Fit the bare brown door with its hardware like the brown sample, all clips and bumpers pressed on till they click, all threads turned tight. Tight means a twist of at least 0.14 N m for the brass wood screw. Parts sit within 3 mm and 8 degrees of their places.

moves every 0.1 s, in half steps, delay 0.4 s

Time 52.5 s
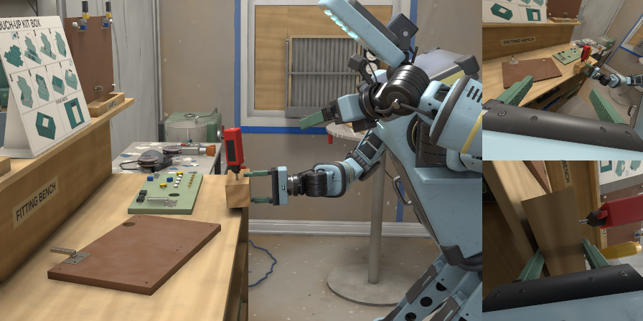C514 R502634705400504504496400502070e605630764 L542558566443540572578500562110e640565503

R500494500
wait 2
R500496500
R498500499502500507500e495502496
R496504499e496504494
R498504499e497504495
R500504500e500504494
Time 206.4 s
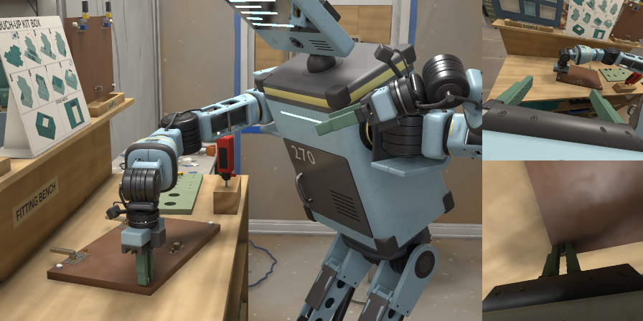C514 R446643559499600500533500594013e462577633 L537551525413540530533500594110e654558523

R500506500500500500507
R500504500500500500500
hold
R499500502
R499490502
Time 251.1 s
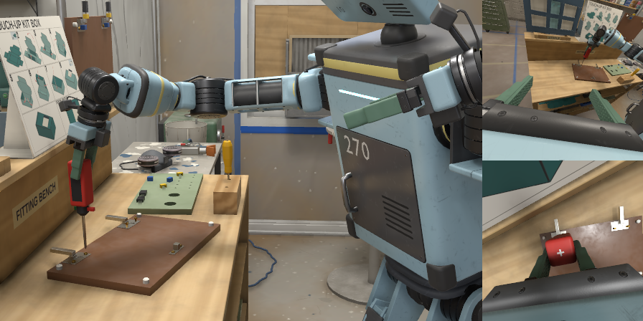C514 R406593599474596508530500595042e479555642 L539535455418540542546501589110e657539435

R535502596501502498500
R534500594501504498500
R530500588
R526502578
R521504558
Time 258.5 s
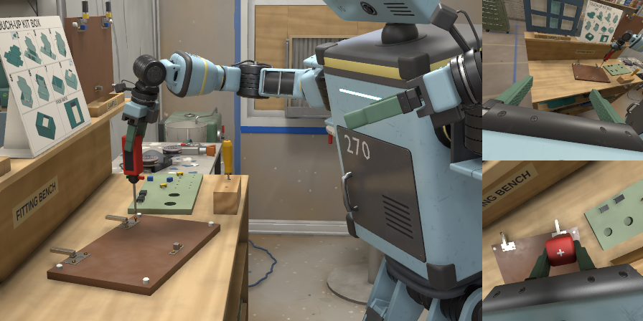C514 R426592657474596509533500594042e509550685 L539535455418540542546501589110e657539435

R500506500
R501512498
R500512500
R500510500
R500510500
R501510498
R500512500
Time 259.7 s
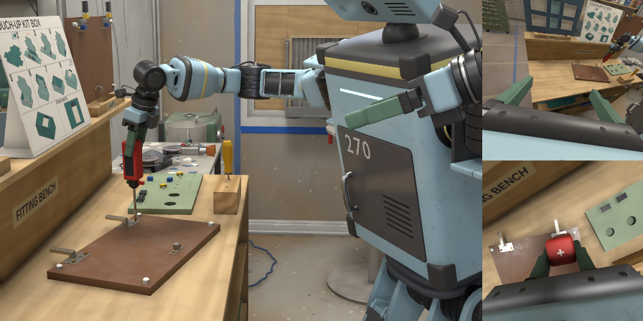C514 R426595657474596509533500594042e509551685 L540535455418540542546500589110e657539435

R500520500
R500524500
R497526501
R497528501
hold
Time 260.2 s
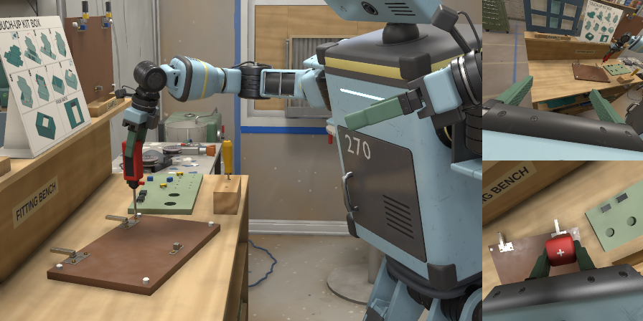C514 R426595657474596509532500595042e510551685 L540535455419540542546500589110e657539435

hold
R497528501
R497528501
R497530501
hold
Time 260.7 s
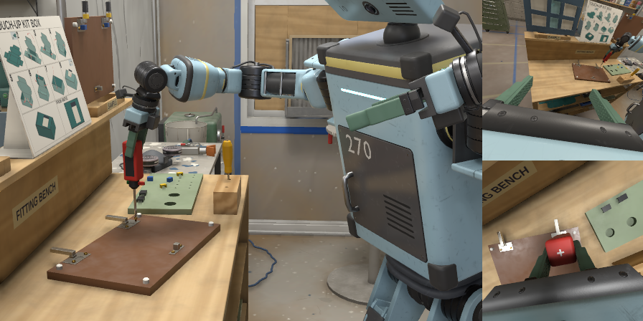C514 R427595657473596509532500595042e510551685 L540535455418540542546500589110e657539435

hold
hold
R497530501
hold
hold
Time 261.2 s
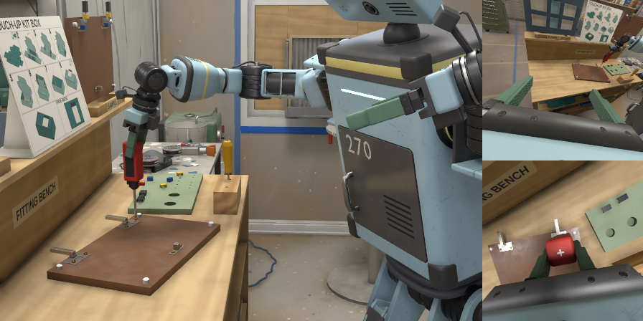C514 R427596657473596509532500595042e510551685 L540535455418540542546500589110e657539435

hold
R496530501499504497500
hold
hold
R498530499
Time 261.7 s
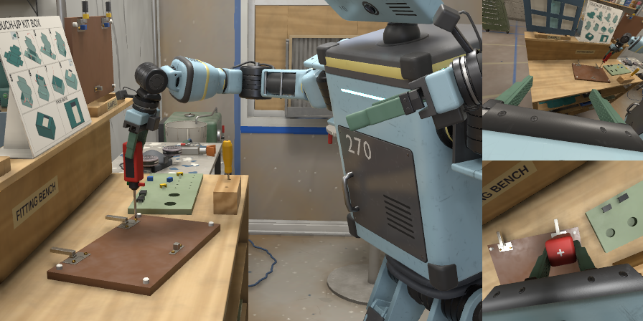C514 R427596657473596509532500595042e510551685 L540535455418540542546500589110e657539435

hold
hold
hold
hold
hold
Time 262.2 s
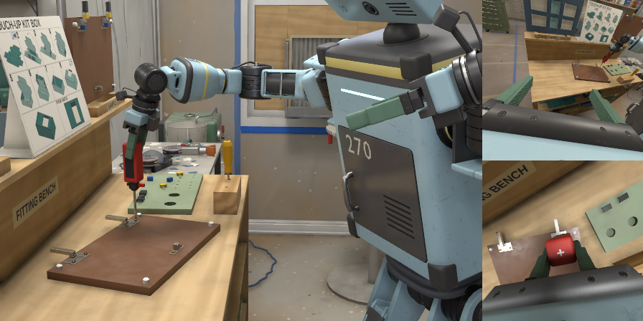C514 R427597657473596509532500595042e510551685 L540535455418540542546500589110e657539435

hold
hold
hold
hold
hold
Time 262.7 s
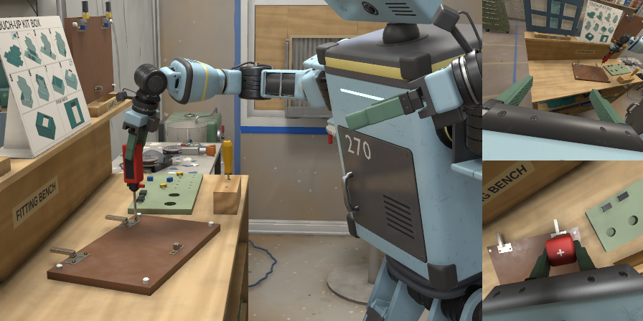C514 R427597657474596509533500594042e510551685 L540535455418540542546500589110e657539435

hold
R497522501498498499500
R497520501498494499500
R497512501499494497500
R498502499
R500492500
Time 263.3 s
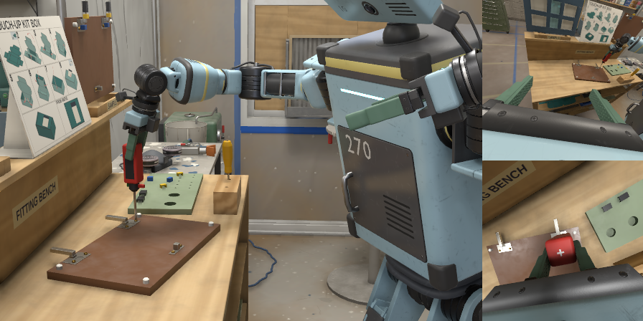C514 R427597657474596509532500595042e510551685 L540535455418540542546500589110e657539435

R500480500e500488500
R502460501
R506448502
R525450515502498501500
R548454533502494501500
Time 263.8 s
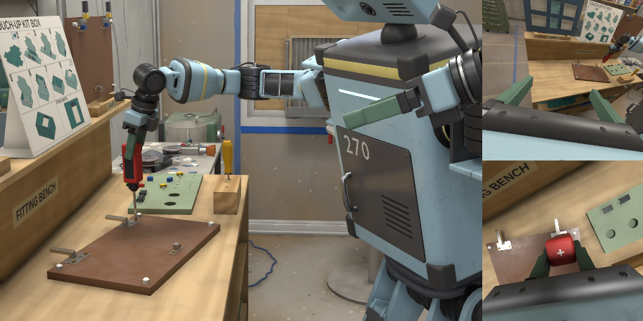C514 R426596657475596508529500596042e510551685 L539535456418540542546501589110e657539435

R570468549500492500500
R583486555498492499500
R585494556500492500500
R585494556500492500500e599466533
R585494556501492498500
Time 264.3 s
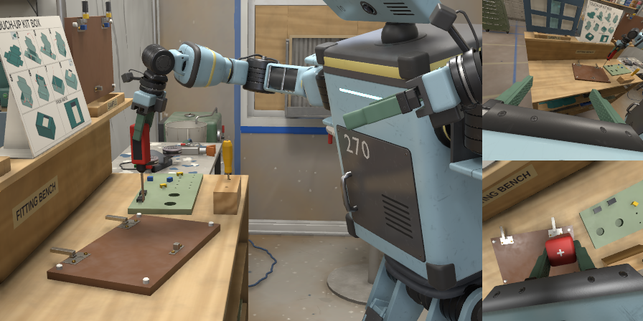C514 R433584662474596507527500596042e514546689 L539535455418540542546501589110e657539435

R585492556500494500500
R584492558500494500500
R582492557500492500500e595482505
R583492555501492498500
R583492555501492498500
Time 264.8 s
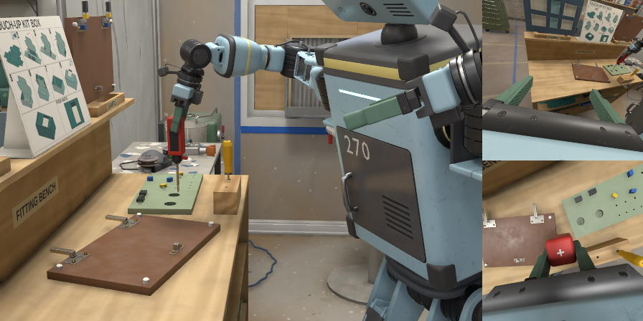C514 R457582677473596505519500598042e541537699 L539535455418540542546500589110e656539435

R576494551500492500500
R565494545500494500500
R546500532500496500500
R530506518e527508494
R514508509
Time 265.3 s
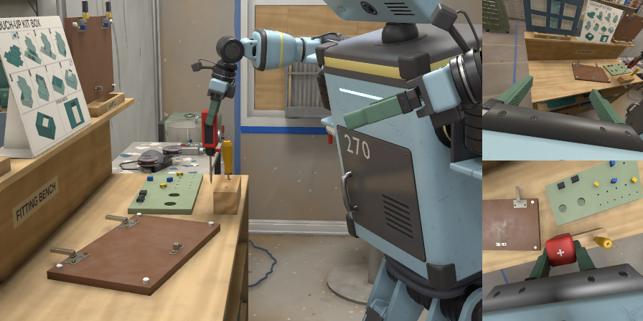C514 R480580693473596503512501599042e569531700 L539535455419540542546500589110e657539435

R505508504
R500504500
hold
hold
R500500500
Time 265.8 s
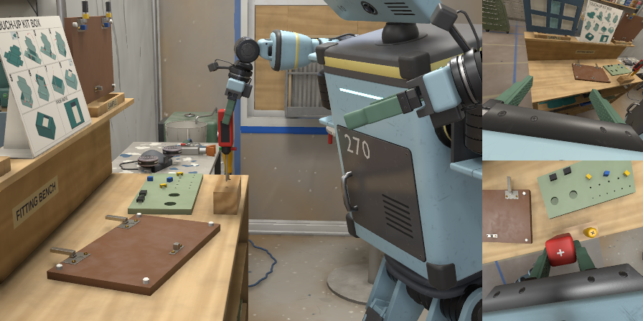C514 R489582699473596502510501600042e581532697 L539535455418540542546501589110e657539435

hold
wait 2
R501504498
R501510498
R501516498
R502520501
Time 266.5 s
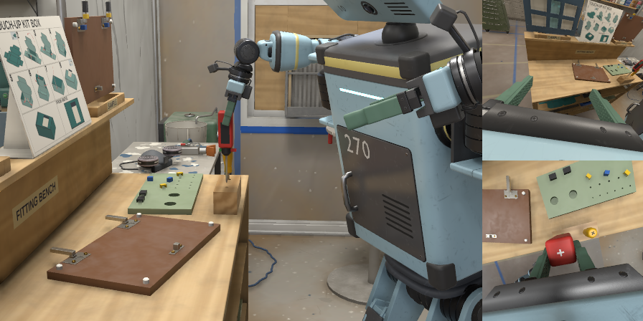C514 R489582699473596502510501600042e581532697 L539535455418540542546500589110e657539435

R500526500
R500532500
R500534500
R500534500
R501532498e497512501
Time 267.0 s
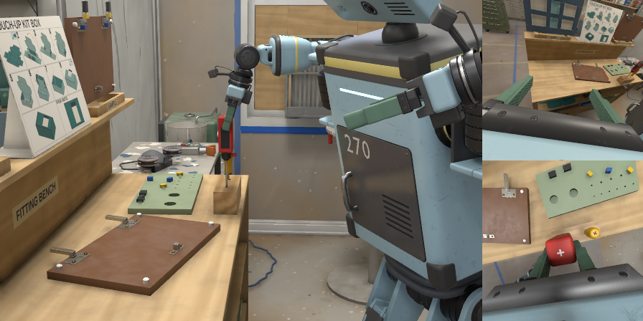C514 R489587699473596502510501600042e581532697 L539535455419540542546500589110e657539435

R501528498
R502524501
R502520501
R501516498
R501508498
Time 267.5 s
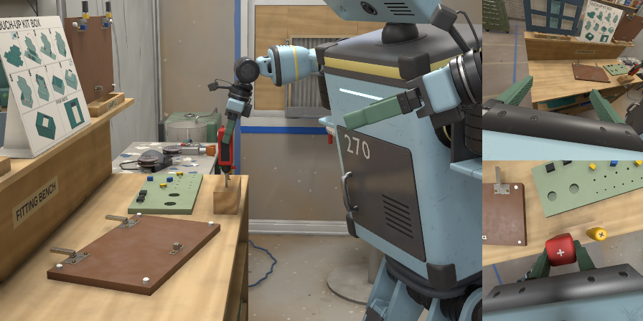C514 R489596699473596502510500600042e580534698 L539535455419540542546500589110e657539435

R500502500
R500500500
hold
hold
R500500500500498500522
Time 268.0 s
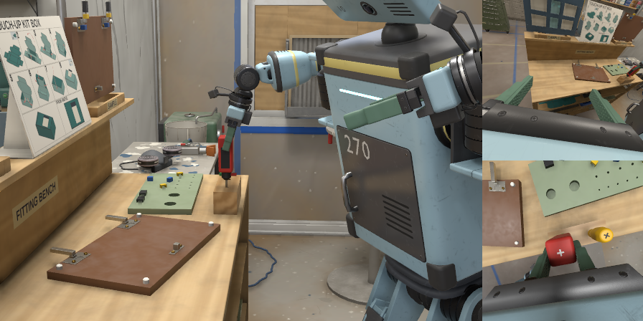C514 R489601699473596502510500600042e580535698 L539535455418540542546500589110e657539435

hold
R503498499500500500500
hold
R500498500
R503488499
R509472499
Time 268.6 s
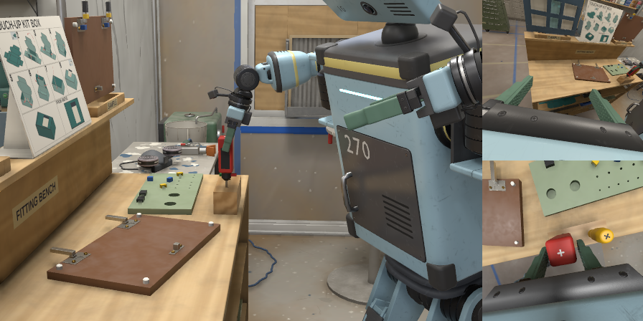C514 R489601699473596502509501600062e580535698 L539535455418540542546500589110e657539435

R516452497
R519436494e524490491
R523436493e527492490
R522446492500502500497e524490491
R508468490501508498500e505490497
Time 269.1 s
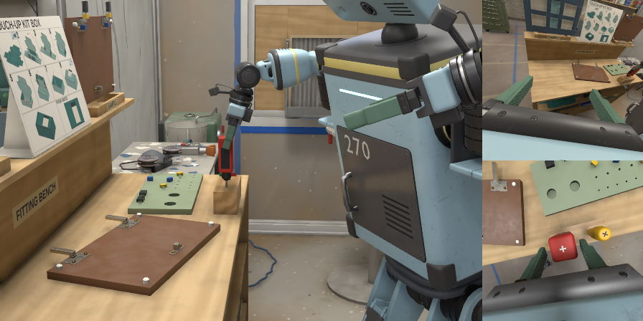C514 R490598698473596502509500600064e581534697 L539535455419540542546500589110e657539435

R491490489499516497495
R479500489499526497500
R473500487499534497494
R472500489499536497500
R473498491499536497496
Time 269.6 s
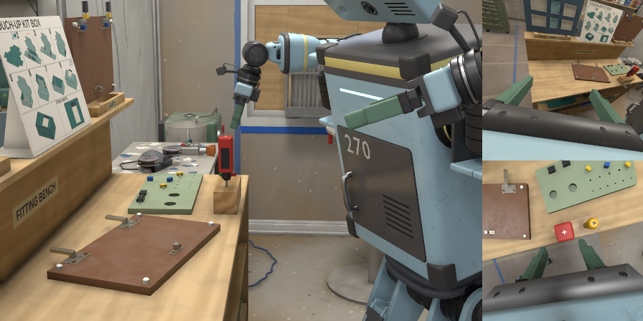C514 R495584696473596503512500599061e586531695 L539535455418540542546501589110e657539435

R474498496499536496500
R475500498499536497500
R476500502499536497500
R480498504499536497500e465504505
R480498504498536499500
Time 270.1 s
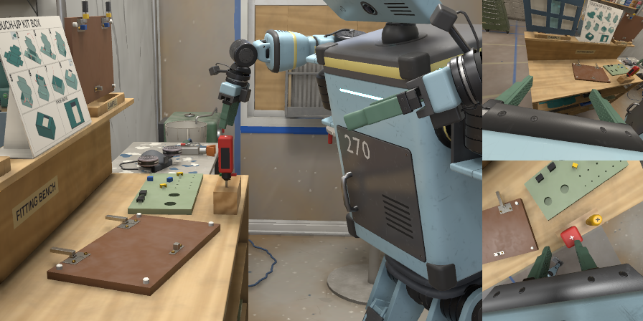C514 R488583693477597509541501591046e577527697 L539535455419540542546500589110e657539435

R479498506496536499500
R480498508496536499500
R480500510498536499500
R481500513499536497500
R480498515497536497500
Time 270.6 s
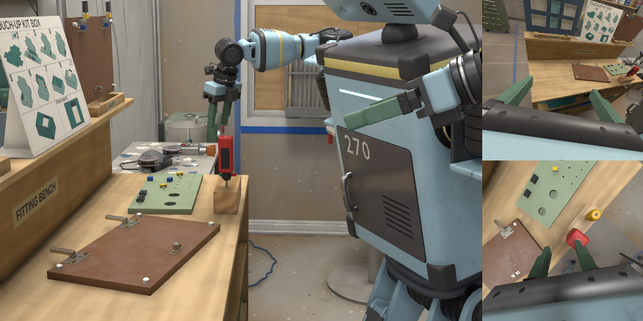C514 R482583694484598514570501572046e566527699 L539535455419540542546500589110e656539435

R480498515496536499500
R480498515498536499500
R480498516498536499500
R478500516499534497500
R480498515499532497500
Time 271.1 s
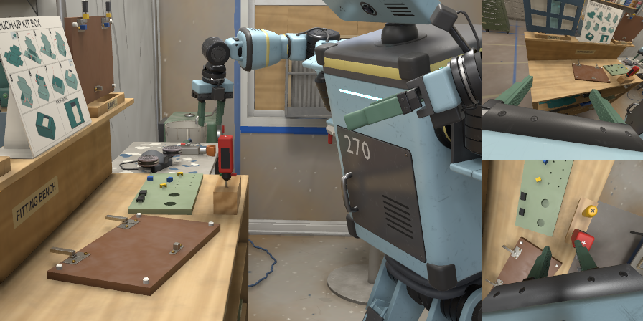C514 R476582697491598516590501544046e557527699 L539535455418540542546500589110e657539435

R483498513498530499500e475516500
R486498510498524499500
R492500506498516499500
R495500503500510500500
R497500501500506500500
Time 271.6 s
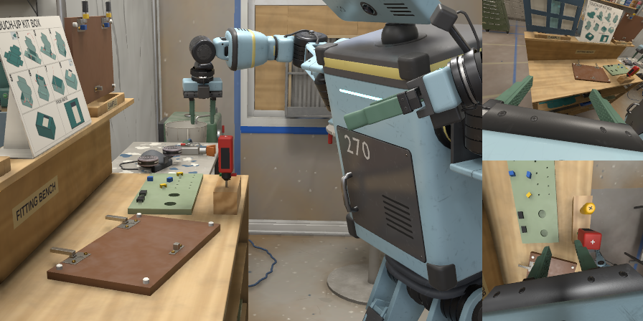C514 R471582701498599515599500512046e549529699 L539535455419540542546500589110e657539435

hold
R499500502
hold
hold
hold
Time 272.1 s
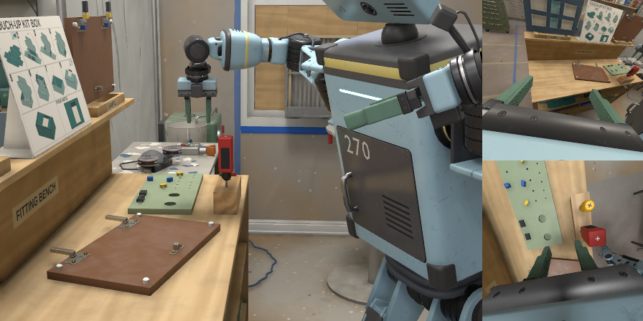C514 R469582703501599514600500497046e545531699 L539535455418540542546500589110e657539435

B499498501
B499494501
B498490502
B497486503
R499502502 B496482505
B495478505
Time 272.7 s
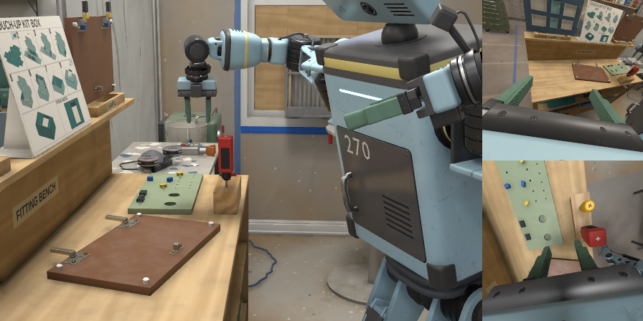C514 R468582703501599514600500497046e545531699 L539535455418540542546500589110e657539435

B495475506
B494472507
B493469507
B493467508
B493466508
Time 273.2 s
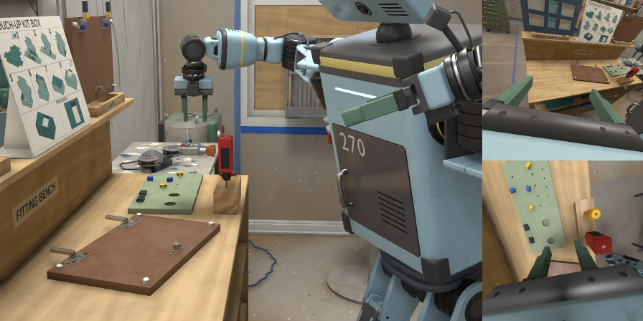C514 R465582709500599514600500498046e542531707 L539535463418540541545500589110e657539445

B493464509
B492463509
B492462509
B492462509
B492463509
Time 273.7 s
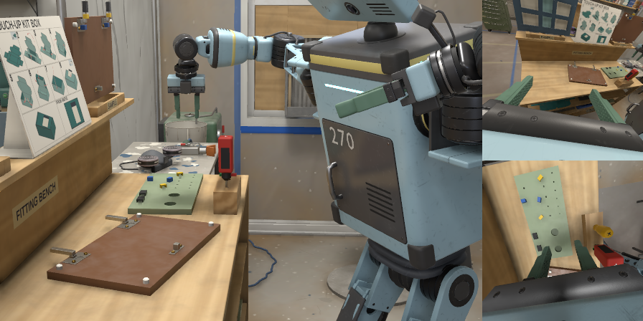C514 R458582723500599514600500501046e534531723 L539535479417540539542500591110e657539464

B492464509
B492464509
B493466508
B493468507
B494471507
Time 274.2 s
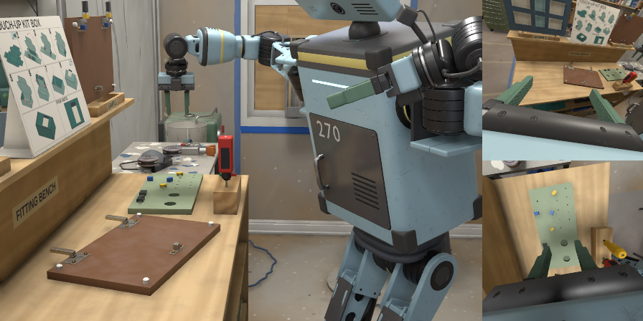C514 R449582740499599514600500504046e525531742 L538535499415540536539500592110e657539487

B495474507
B495477506
B495480504
B496484503
B498488503
